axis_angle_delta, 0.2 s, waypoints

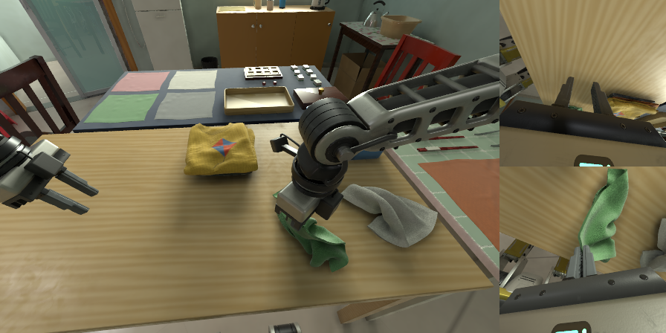R 301 -121 887, 0 0 -100, 63 -78 0, 4. L 393 306 891, -1 -42 -91, 100 -2 0, 34. Base. Head -6 46. Camera 120 -8 1235, 69 -7 -72, -10 -99 0

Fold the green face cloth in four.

right position: 0.7 0.0 3.0; rotation: -0.06 0.69 -0.72 0.3; gripper: 0.0
left position: 0.0 0.0 0.0; rotation: 0.32 0.87 0.38 0.7
base: 0.0 0.0 0.0
head: -0.7 0.0
